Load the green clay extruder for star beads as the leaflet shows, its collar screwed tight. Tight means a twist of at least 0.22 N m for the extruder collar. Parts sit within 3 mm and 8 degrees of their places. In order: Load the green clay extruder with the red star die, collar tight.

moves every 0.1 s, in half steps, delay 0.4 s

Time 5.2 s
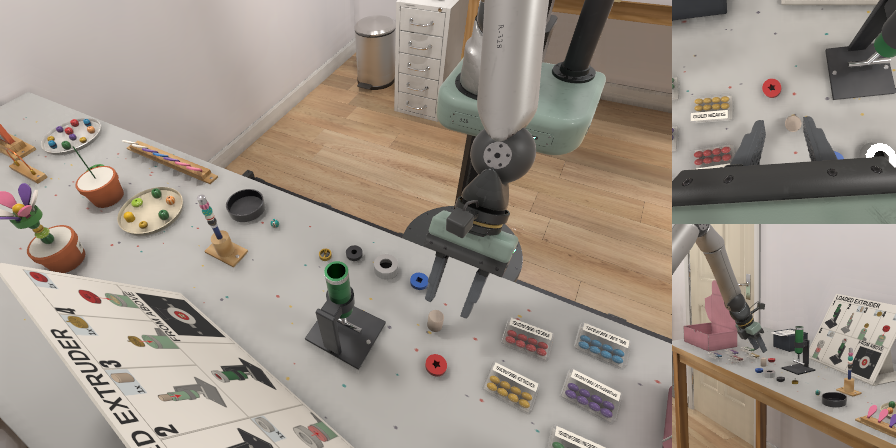C548 R530635326470586459420500560044e556516408

R496506500501514502500
hold
R500502500
hold
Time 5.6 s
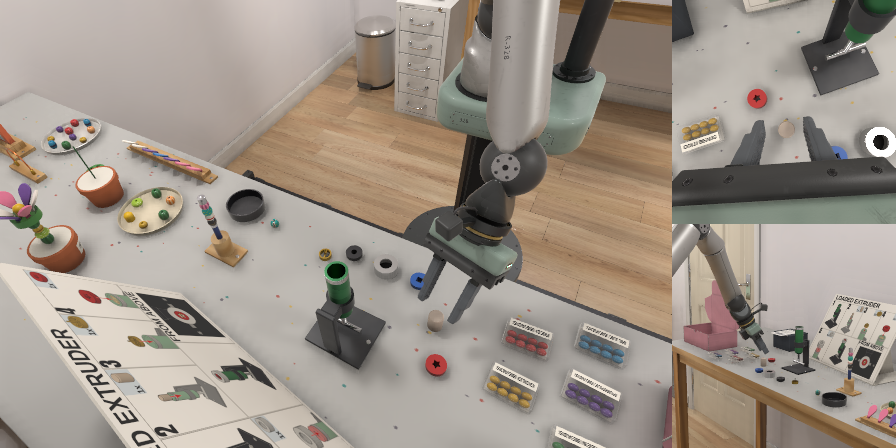C548 R527637326461586466434500575044e557518404

hold
R500508500
R500516500
R500526500
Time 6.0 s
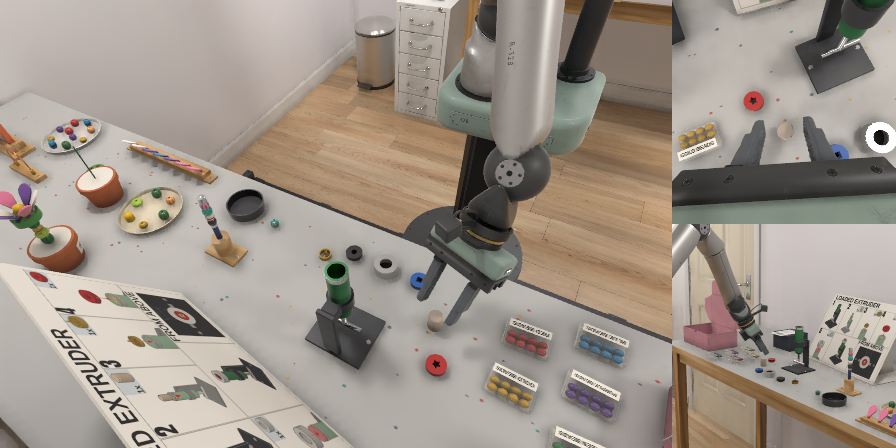C548 R527638326460586468436500577044e557519403

R501530502497500499500
R500526500
R500516500500500500500
R500508500
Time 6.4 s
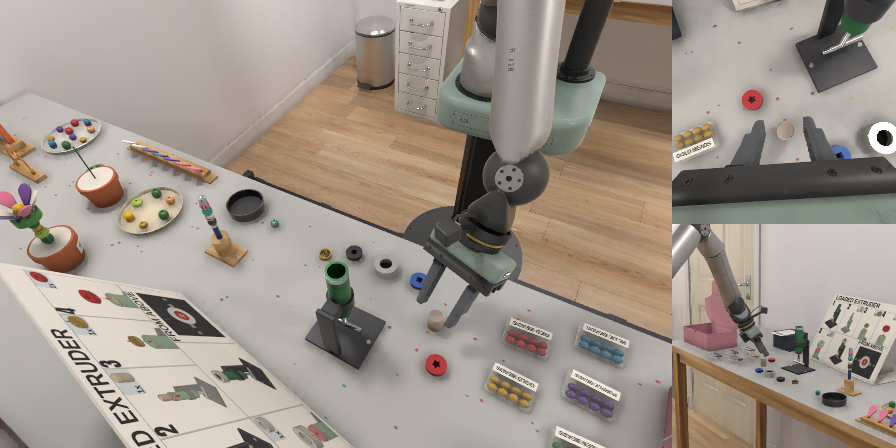C548 R527641326460586467436500577044e558520401

hold
hold
R500500500500500500475
hold
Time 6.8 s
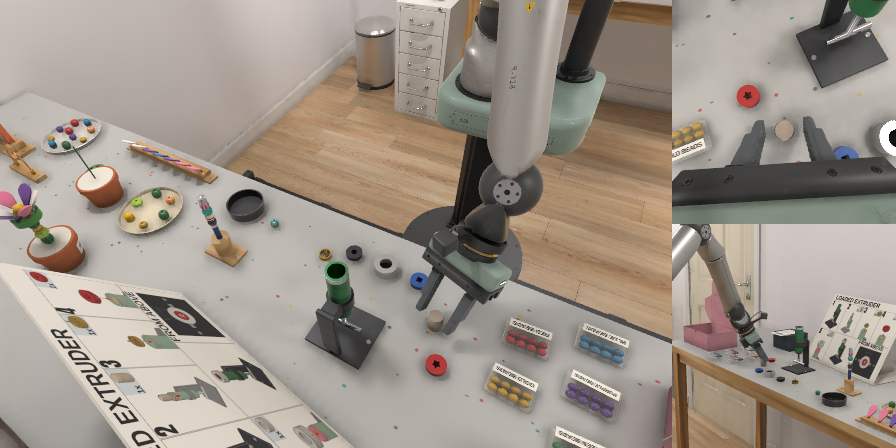C548 R527645326461586467436500577044e559522399

hold
hold
hold
R500500500500500500496
hold
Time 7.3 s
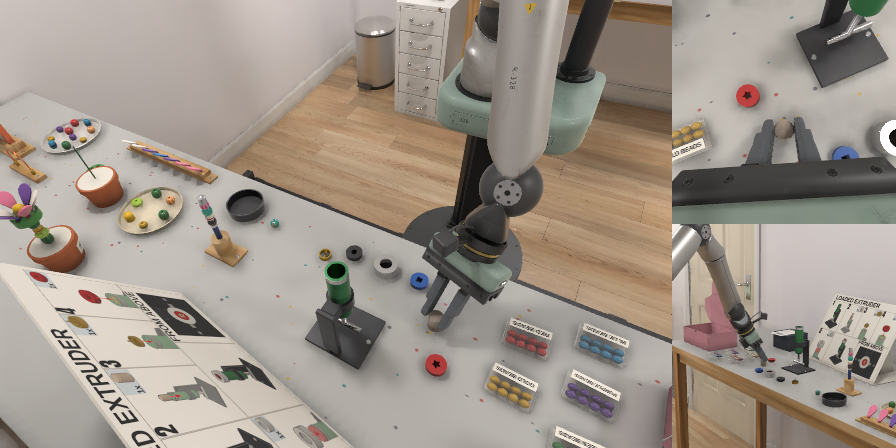C548 R527645326460586467436500577023e559522399

hold
R500490500
R498474501500498500500
R498452501500494500500
R496434500500492500500
R491418500500490500500
R485412501500488500500
R476410501500488500500
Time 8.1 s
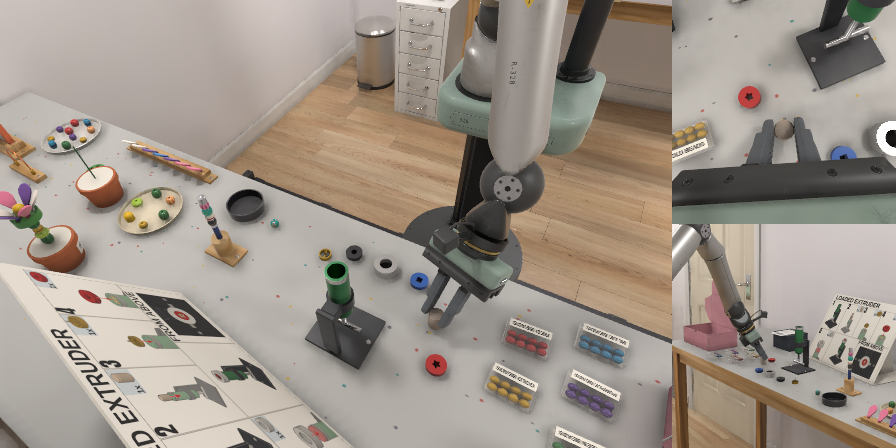C548 R527641326461586466435500576022e558519403

R465412501500488500500
R454420502500486500500
R442428504500484500500
R429442506500484500500
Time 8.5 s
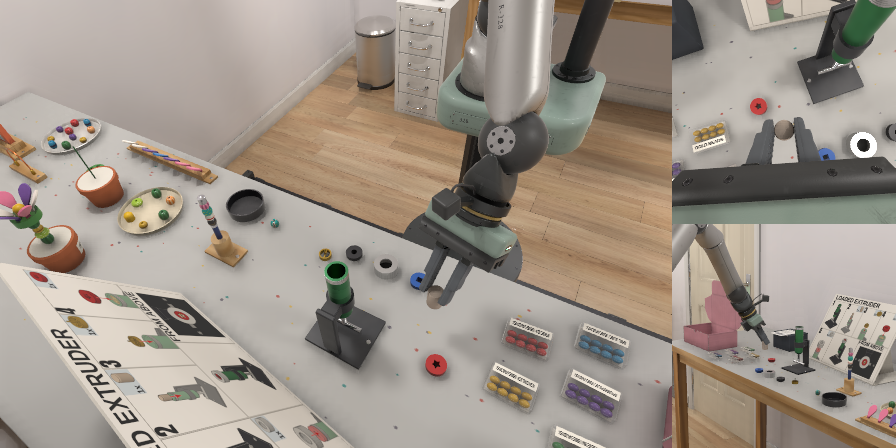C548 R524623326463585463429500571022e554510416

R423454506500484500500
R423470506500484500500
R429484506500488500500
R448494503500492500500
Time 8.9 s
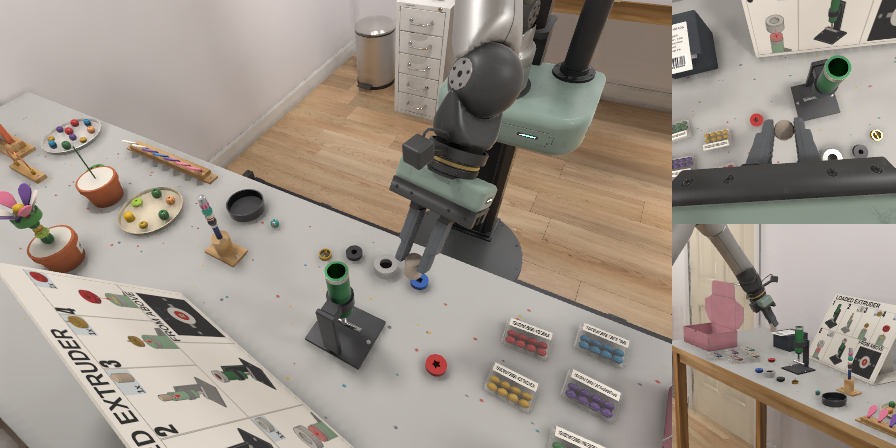C548 R515607327467585460423500564022e548507425

R470498503
R486500503500498500500
hold
hold
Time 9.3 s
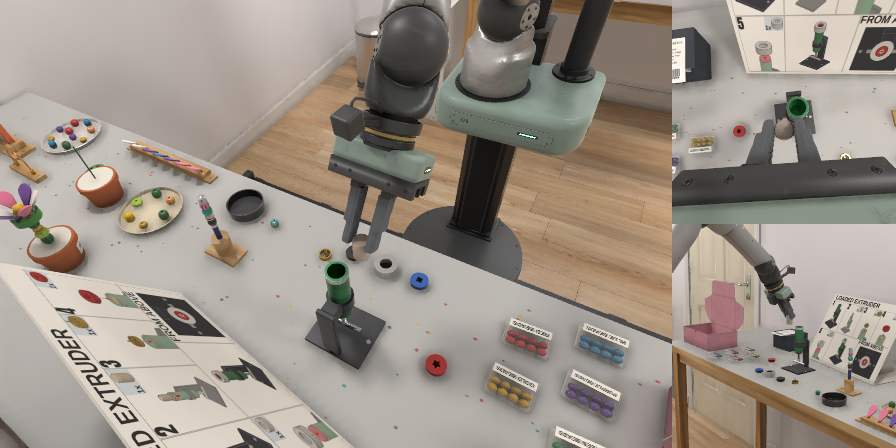C548 R497599329472586457416500554022e536510432

hold
R496502491
R489506483
R489510481
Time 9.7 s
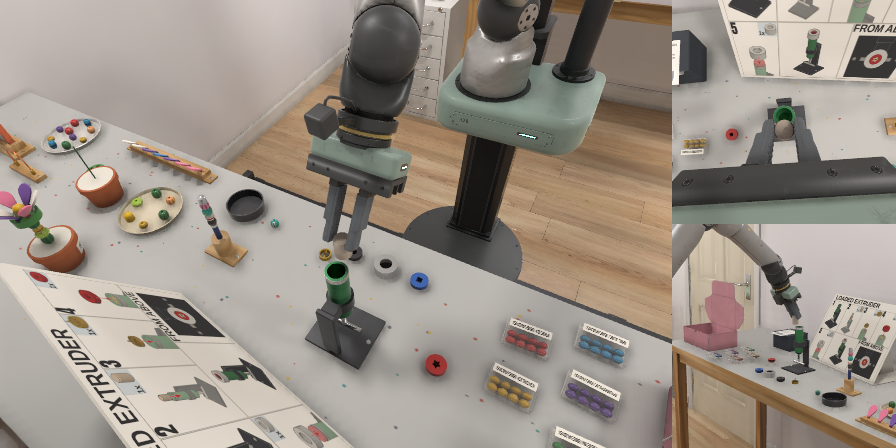C548 R494599329473586456415500553022e534510433

R489510483
R492512488
R497516495
R501518497
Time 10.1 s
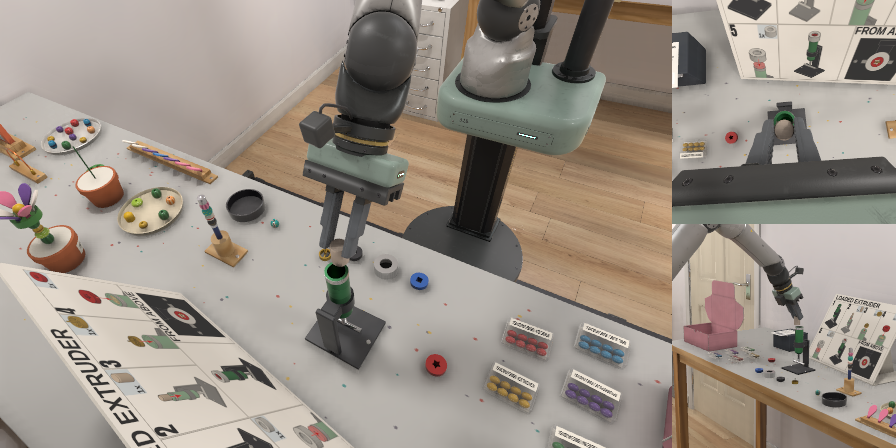C548 R493601326473586456415500553022e532513431

R500522500
R500520500
R500514500500500500514
R500508500
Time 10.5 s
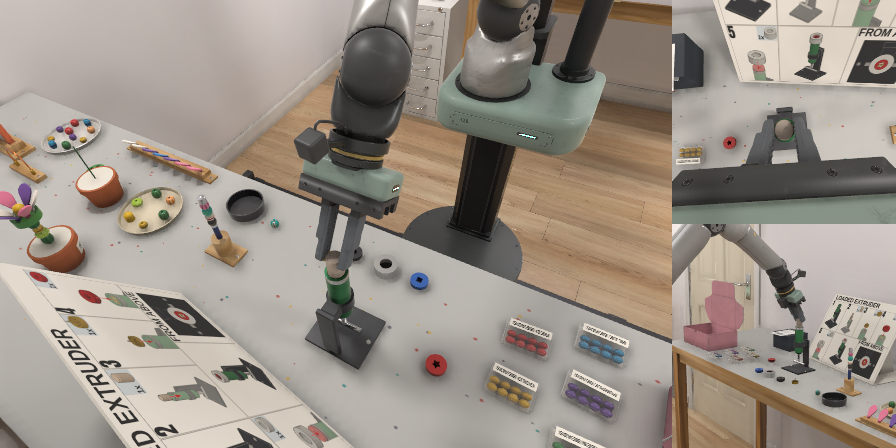C548 R492603325473586456415500553022e531514429

hold
hold
hold
hold
